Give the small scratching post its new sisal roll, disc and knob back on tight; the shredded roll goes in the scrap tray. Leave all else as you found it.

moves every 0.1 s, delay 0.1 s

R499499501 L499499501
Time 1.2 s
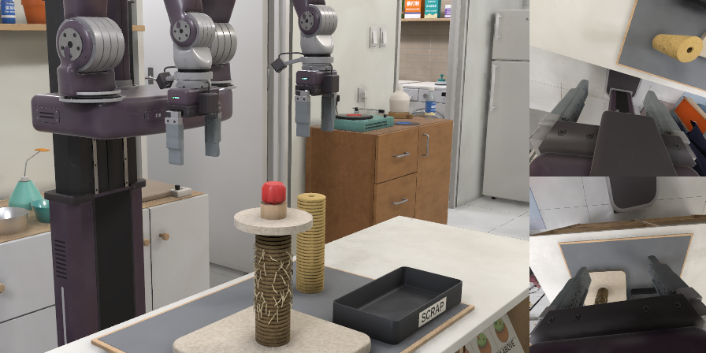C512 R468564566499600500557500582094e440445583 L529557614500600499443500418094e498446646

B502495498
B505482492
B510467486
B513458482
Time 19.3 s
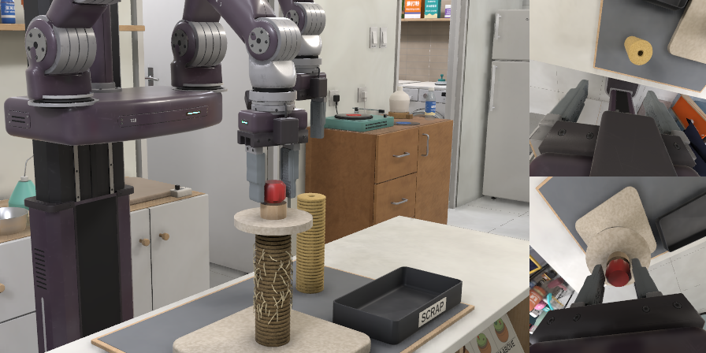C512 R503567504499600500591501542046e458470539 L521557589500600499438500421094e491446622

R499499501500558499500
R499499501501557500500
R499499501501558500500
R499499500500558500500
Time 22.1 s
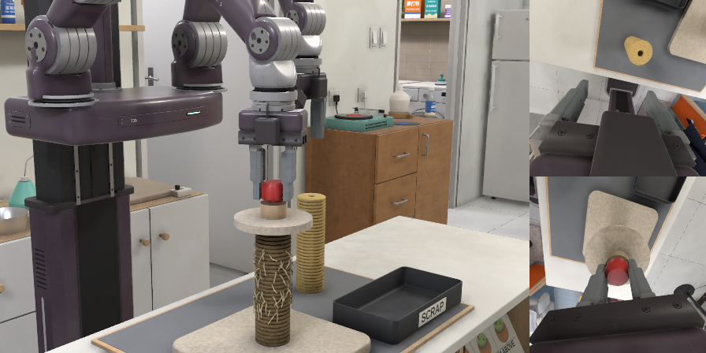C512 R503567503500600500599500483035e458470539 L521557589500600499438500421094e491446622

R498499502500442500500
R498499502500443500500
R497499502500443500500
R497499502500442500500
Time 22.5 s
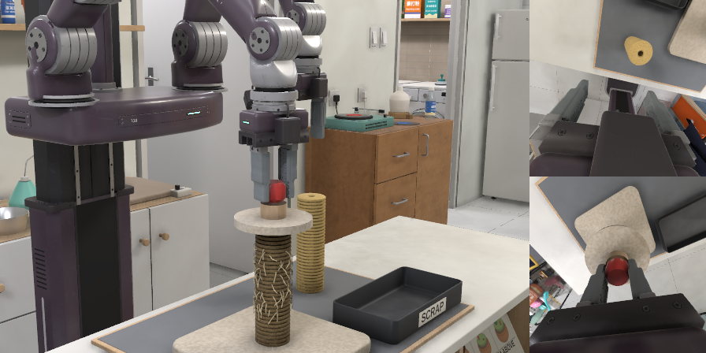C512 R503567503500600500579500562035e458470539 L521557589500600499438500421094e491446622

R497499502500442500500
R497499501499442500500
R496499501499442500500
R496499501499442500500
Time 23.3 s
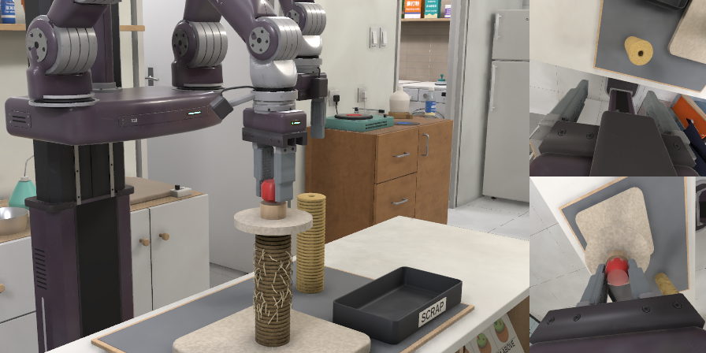C512 R503567504500600501430499571035e458470539 L521557589500600499438500421094e491446622

R497499499499443500500
R497499499499442499500
R498499499499442499500
R498499499499442499500
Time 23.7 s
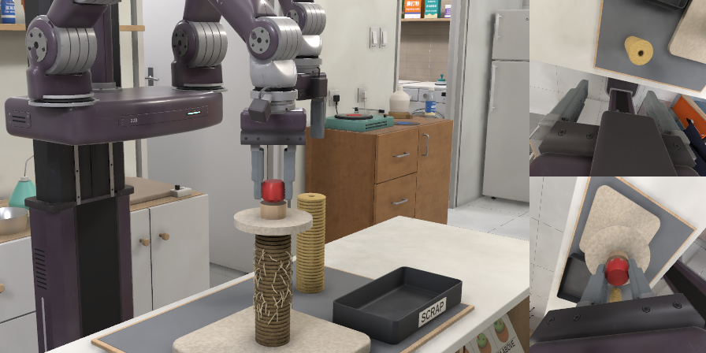C512 R503567504500600501400500496035e458470539 L521557589500600499438500421094e491446622

R498499499499444499500
R498499499499461499500
R499499499499483499500
hold
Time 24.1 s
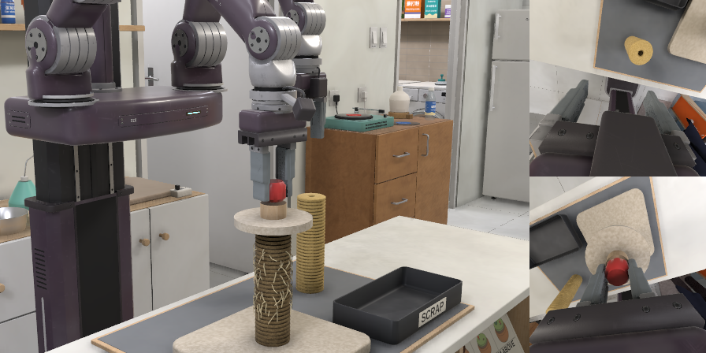C512 R503567504500600500423500436035e458470539 L521557589500600499438500421094e491446622

hold
R499499499500500500510
hold
R499499500500502500500
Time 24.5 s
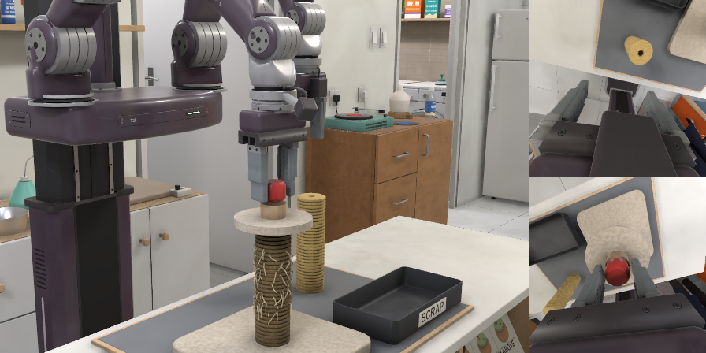C512 R503567504500600500424500435045e458470539 L521557589500600499438500421094e491446622

R499499501500520500500
R499499502500541500500
R499499501500554500500
R499499501500557500500
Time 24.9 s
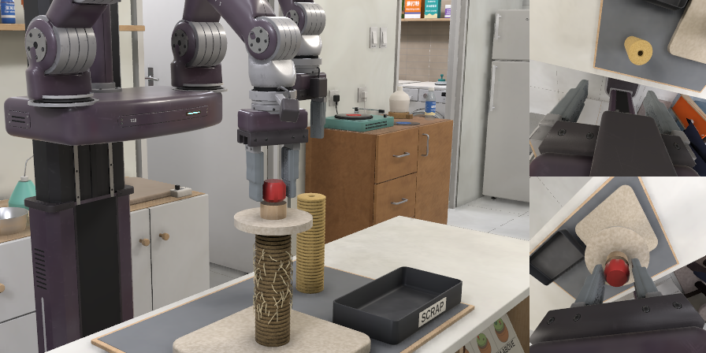C512 R503567504500600500405500468045e458470539 L521557589500600499438500421094e491446622

R499499501500558500500
R499499501500558500500
R499499501500558500500
R499499501500558500500
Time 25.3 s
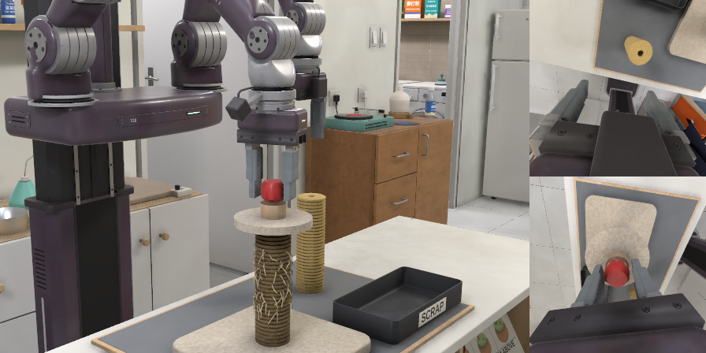C512 R503567504500600500413500549045e457470539 L521557589500600499438500421094e491446622

R499499501501558500500
R499499501501558500500
R500499500500557500500
R500499501500557500500
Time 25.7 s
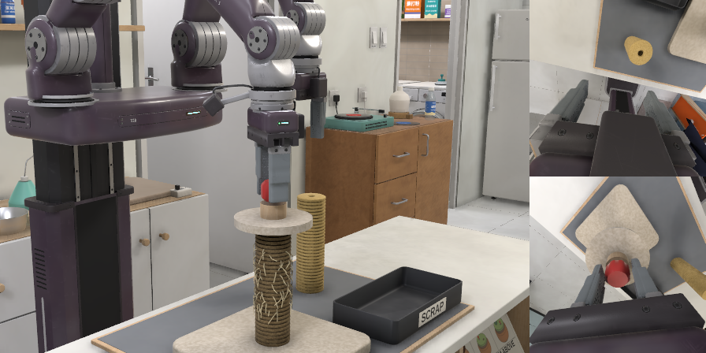C512 R503567504500600500488500599045e457470539 L521557589500600499438500421094e491446622

R499499501501558500500
R499499501501558500500
R499499500500558500500
R499499501500558500500
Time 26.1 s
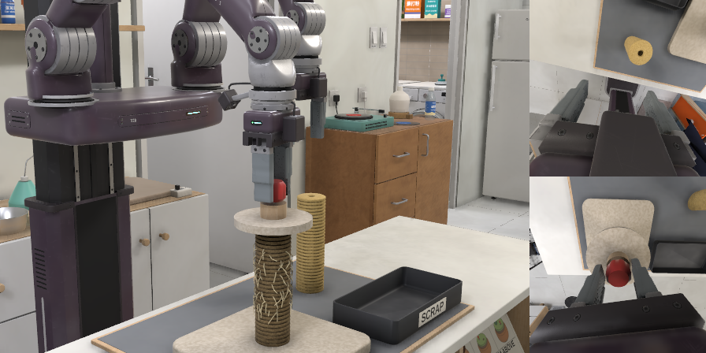C512 R503567504500600500558500581045e457470539 L521557589500600499438500421094e491446622

R499499501500557500500
R499499501501557500500
R500499501501558499500
R500499501500558499500
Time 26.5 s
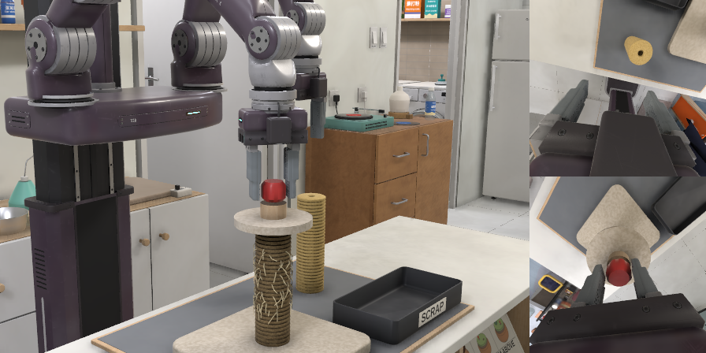C512 R503567504500600500599500512045e458470539 L521557589500600499438500421094e491446622

R499499501500557500500
R499499501500558500500
R499499500500558500500
R499499501500558500500
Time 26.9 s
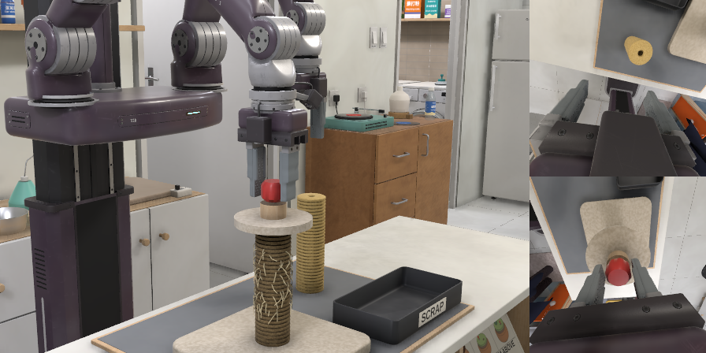C512 R503567504500600500575500434045e457470539 L521557589500600499438500421094e491446622

R499499501501558500500
R499499501500558500500
R499499500500558500500
R500499501500556500500
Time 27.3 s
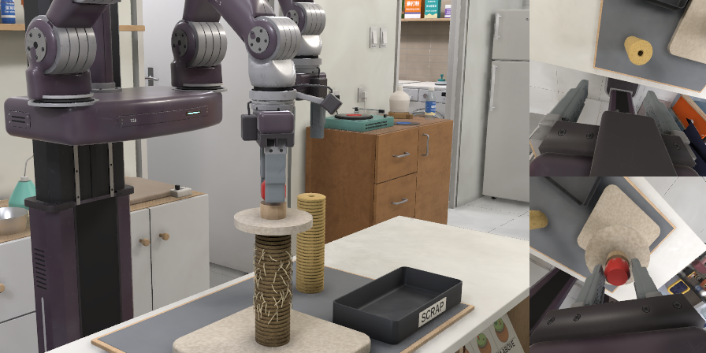C512 R503567504499600500501500400045e458470539 L521557589500600499438500421094e491446622

R500499501500539500500
hold
R499499501500503499500
R499499501500500499460
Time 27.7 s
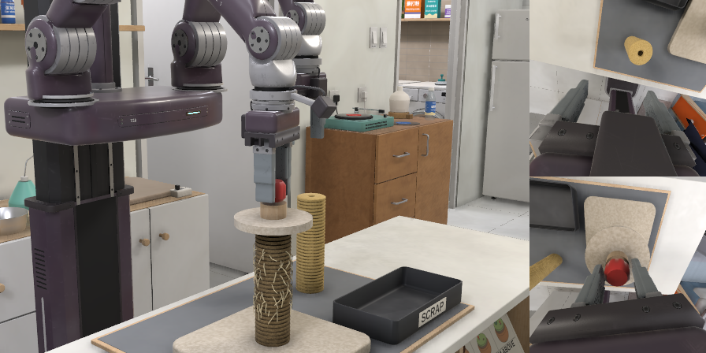C512 R503567504500600500457500410045e458470539 L521557589500600499438500421094e491446622

R499499501500500500460
R499499500500499500463
hold
R499499500499498500500
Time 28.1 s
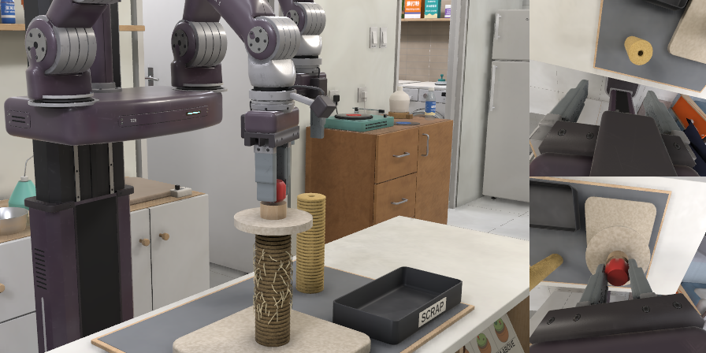C512 R503567504500600500457501410036e457470539 L521557589500600499438500421094e491446622

R499499500499481500500
R499499500499459500500
R499499500499446500500
R499499500499443500500
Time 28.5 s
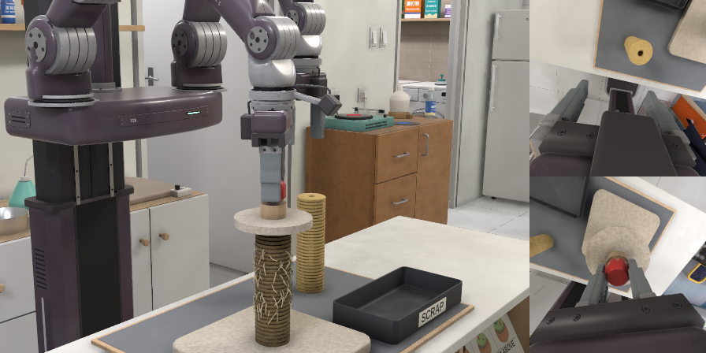C512 R503567504500600501494501400036e457470539 L521557589500600499438500421094e491446622

R499499501499442500500
R499499501499442500500
R499499501499442500500
R499499501499442499500
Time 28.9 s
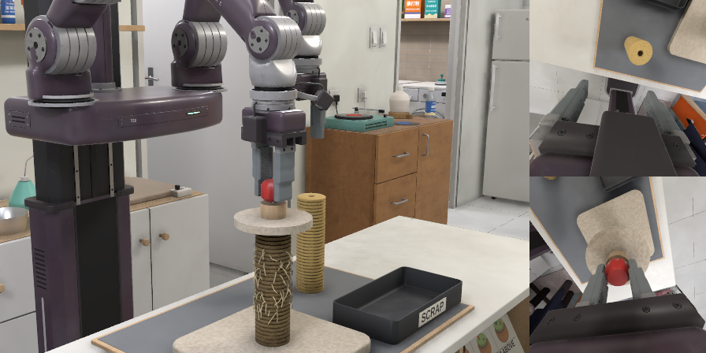C512 R503566503499600501577501436036e458470539 L521557589500600499438500421094e491446622

R498499501499442499500
R498499501499442499500
R498499501499443499500
R498499501499443499500
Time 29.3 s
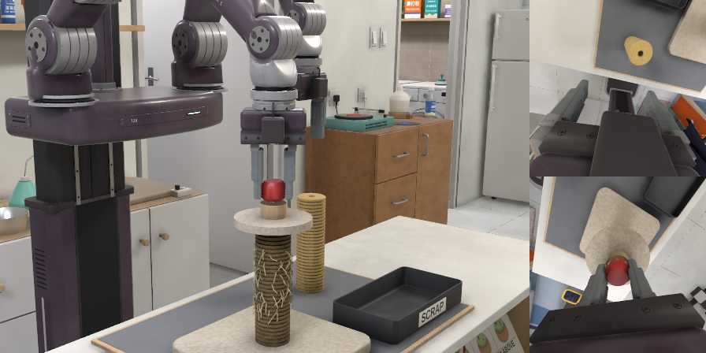C512 R503566503499600501600501505036e458470539 L521557589500600499438500421094e491446622

R498499501499442499500
R498499501499442499500
R498499501500442500500
R498499501500442500500
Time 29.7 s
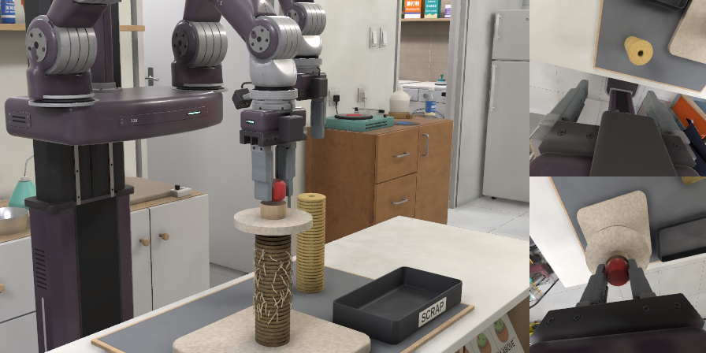C512 R503566503500600500564500577036e457470539 L521557589500600499438500421094e491446622

R497499501500442500500
R497499501500442500500
R497499501499442500500
R497499501499443500500
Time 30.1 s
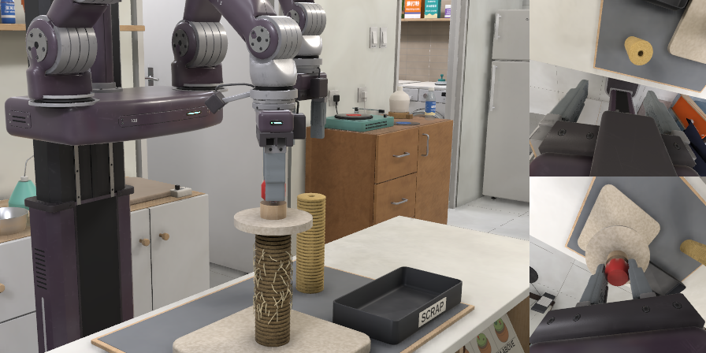C512 R503566504500600500485500599036e457470539 L521557589500600499438500421094e491446622

R497499500499443500500
R497499500499442500500
R497499500499442500500
R498499500499442500500
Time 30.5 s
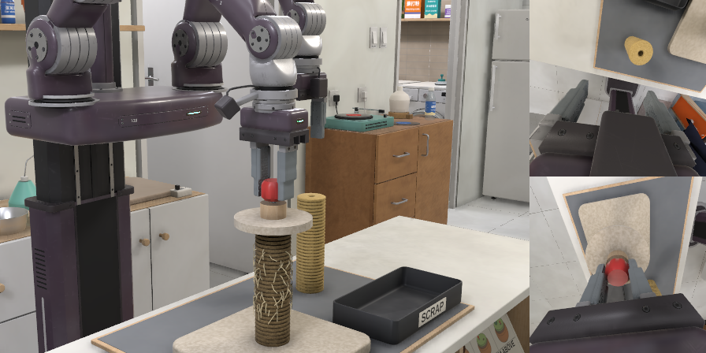C512 R503566504500600501417499555036e457470539 L521557589500600499438500421094e491446622

R498499500499443499500
R498499500499442499500
R498499500499442499500
R498499500499443499500
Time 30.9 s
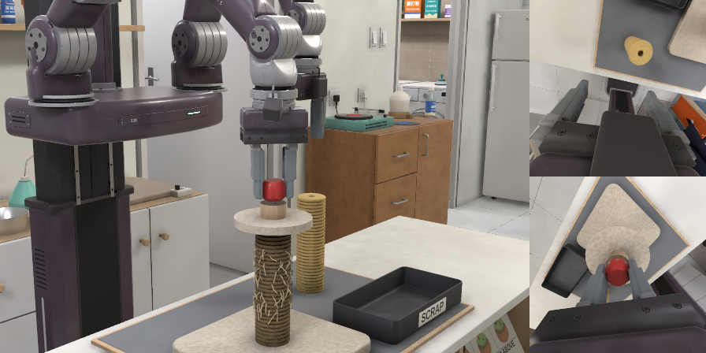C512 R503566504499600501403500475036e458470539 L521557589500600499438500421094e491446622

R498499500499461499500
R498499500499484499500
R499499500500497499500
hold
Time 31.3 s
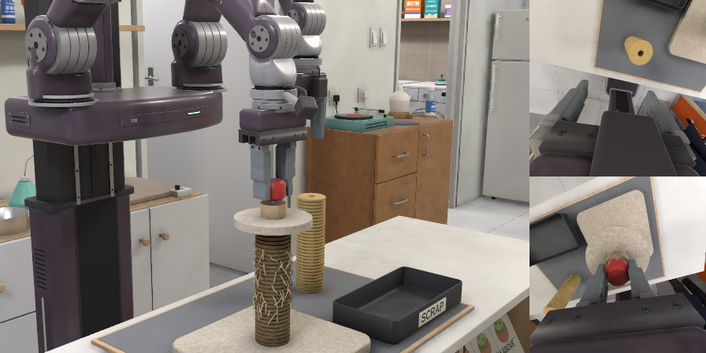C512 R503566504500600500424500435035e457470539 L521557589500600499438500421094e491446622

hold
R499499500500500500510
hold
R499499500500502499500
R499499501500519499500
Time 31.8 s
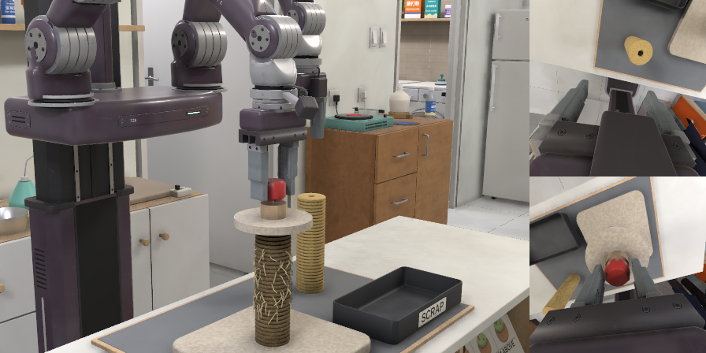C512 R503566504499600500424499435045e458470539 L521557589500600499438500421094e491446622

R499499501500541500500
R499499501501555500500
R499499501501558500500
R499499501500558500500
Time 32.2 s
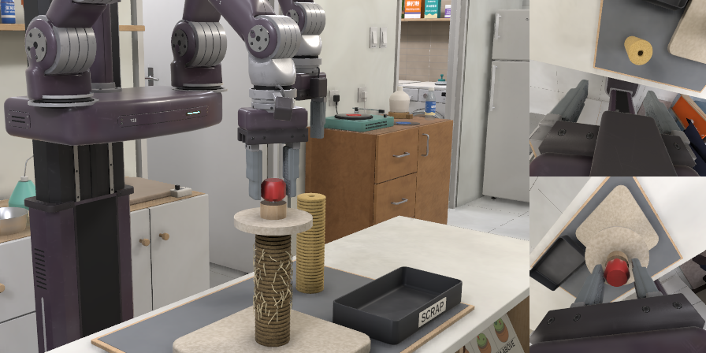C512 R503566504500600500402500478045e457470539 L521557589500600499438500421094e491446622

R499499501500558500500
R499499501500558500500
R499499501500558500500
R500499501500558500500
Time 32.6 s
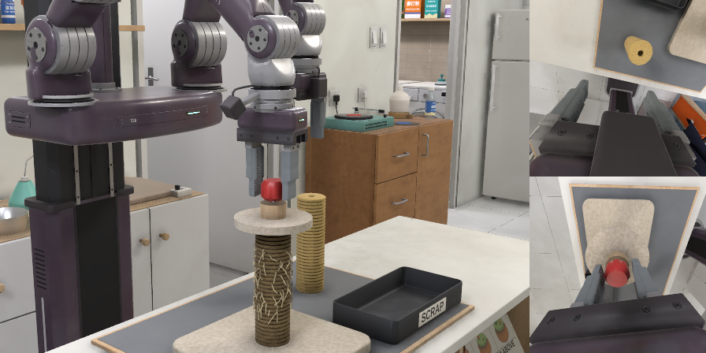C512 R503566504500600500419500558045e457470539 L521557589500600499438500421094e491446622

R500499501501558500500
R499499501501557500500
R499499500501557500500
R499499500500557500500
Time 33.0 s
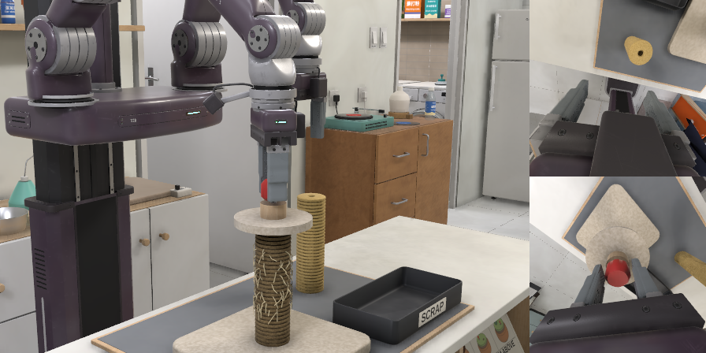C512 R503566504500600500489500599045e457470539 L521557589500600499438500421094e491446622

R499499501500558500500
R499499502500558500500
R499499501501558500500
R499499501501558500500
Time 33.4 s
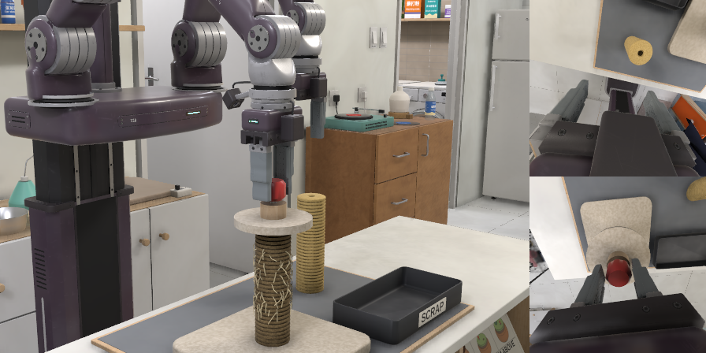C512 R503566504500600500566500575045e457470539 L521557589500600499438500421094e491446622

R499499500500557500500
R500499501500558500500
R500499501500558499500
R499499501500558499500
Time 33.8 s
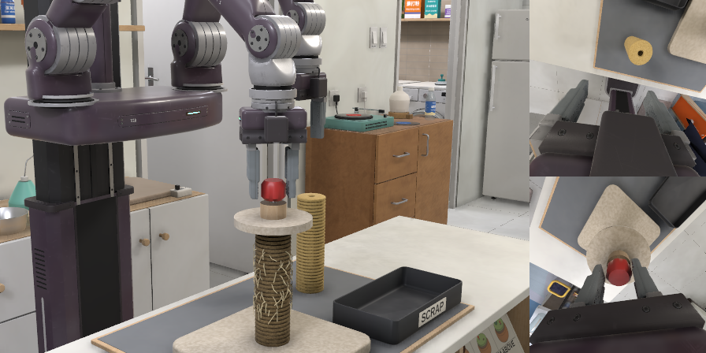C512 R503566503500600500600500501045e457470539 L521557589500600499438500421094e491446622

R499499501500558500500
R499499501501557500500
R499499501501557500500
R499499500500558500500
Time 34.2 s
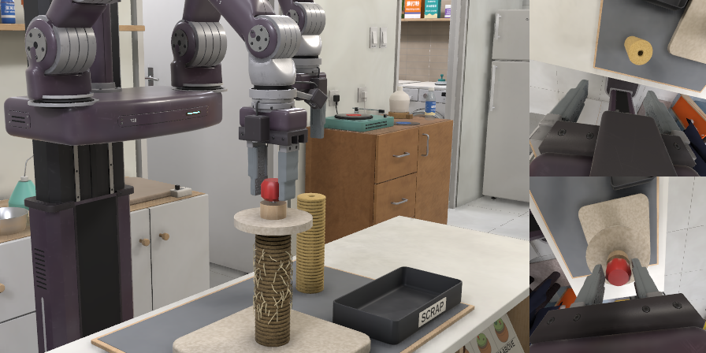C512 R503566504500600500568500426045e457470539 L521557589500600499438500421094e491446622

R499499500500556500500
R499499501500539500500
R499499501500517500500
hold
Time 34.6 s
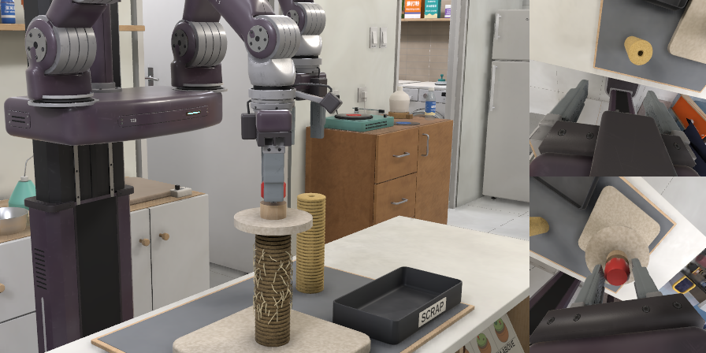C512 R503566503500600500500500400045e457470539 L521557589500600499438500421094e491446622

R500499501500500500460
R500499501500499500460
R499499500499499500465
hold
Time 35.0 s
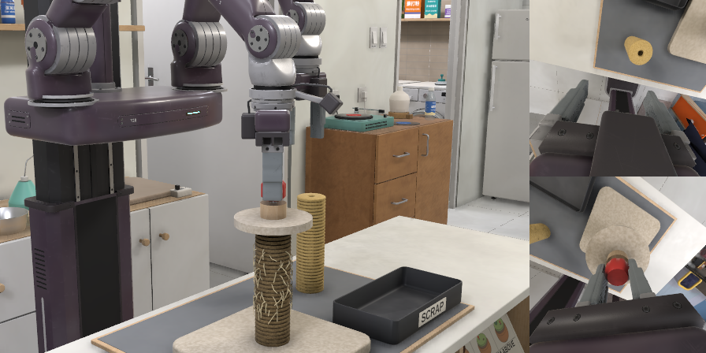C512 R503566504500600500497500400035e457470539 L521557589500600499438500421094e491446622

R499499501500499500500
R499499501500481500500
R499499501499459500500
R499499501499446500500
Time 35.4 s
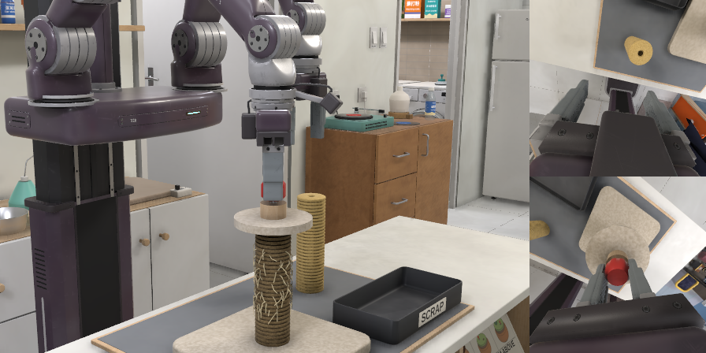C512 R503566504500600500507500400035e457470539 L521557589500600499438500421094e491446622

R499499501499443500500
R499499501499442500500
R499499501499442500500
R499499501499442499500
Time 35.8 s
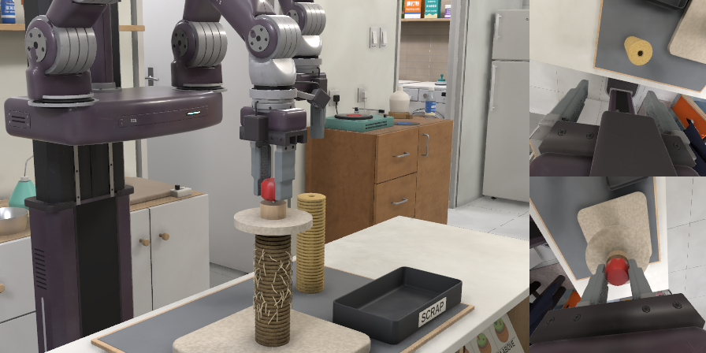C512 R503566503500600500577500436035e457470539 L521557589500600499438500421094e491446622

R499499502499442499500
R498499502499442500500
R498499502499442500500
R498499502500442500500
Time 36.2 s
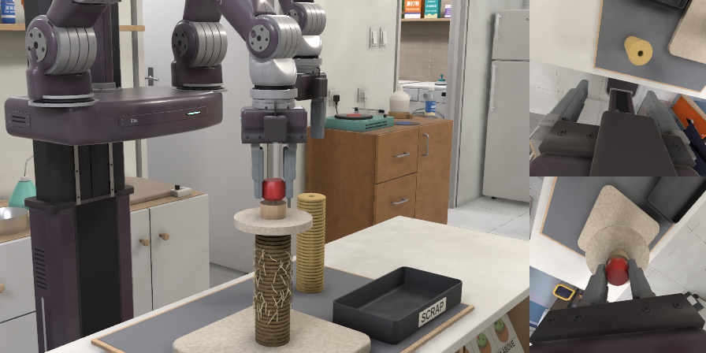C512 R503566503500600500599500515035e457470539 L521557589500600499438500421094e491446622

R498499502500442500500
R497499502500442500500
R497499501500443500500
R497499501500442500500
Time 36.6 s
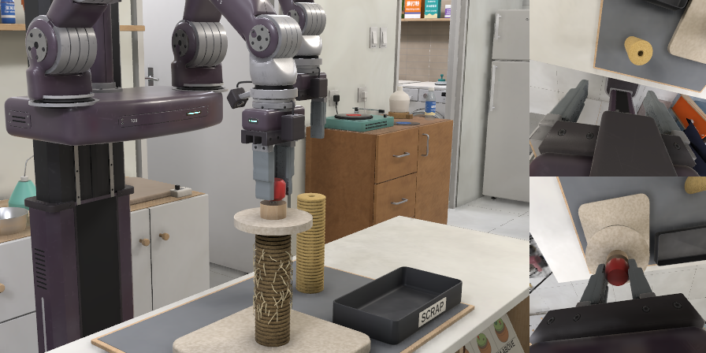C512 R503566503500600500555500583035e457470539 L521557589500600499438500421094e491446622

R497499501499442500500
R497499501499442500500
R497499501499442500500
R497499500499442501500
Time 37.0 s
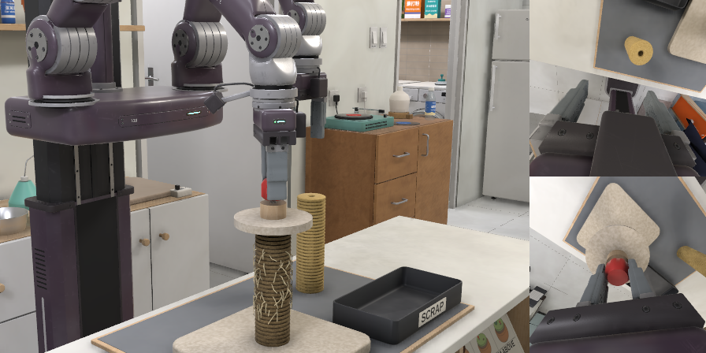C512 R503566504501600500475500597035e457470539 L521557589500600499438500421094e491446622

R497499500499442500500
R497499500499443500500
R497499500499442500500
R497499499499442500500
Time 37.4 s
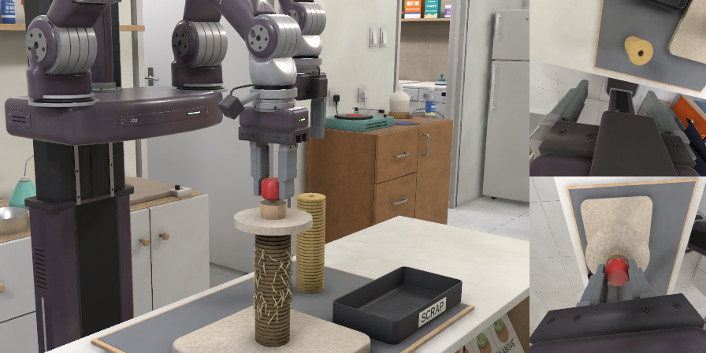C512 R503566504500600501412500547035e457470539 L521557589500600499438500421094e491446622

R498499500499442500500
R498498500499443500500
R499498500499444500500
R499498500499461500500
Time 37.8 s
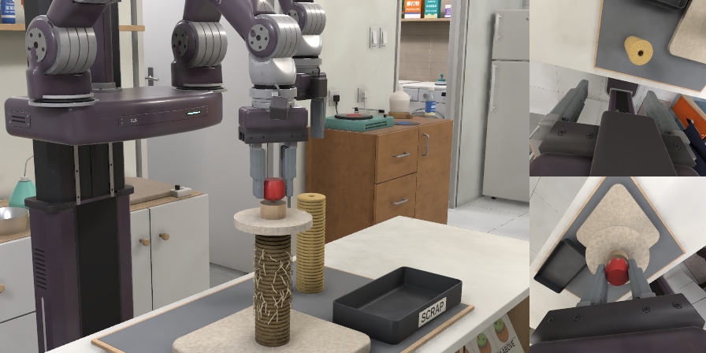C512 R503566504500600500406500465035e457470539 L521557589500600499438500421094e491446622

R499497500500483499500
hold
R499498500500500500500
hold
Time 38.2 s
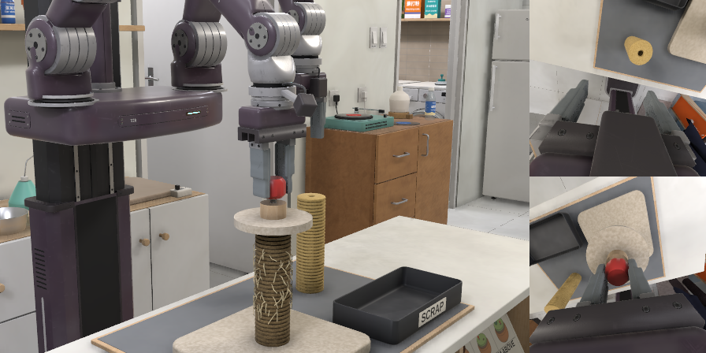C512 R503565504500600500424501435035e457469539 L521557589500600499438500421094e491446622

hold
R498493501499501500500
R495488502500503500500
R483488505500506500500
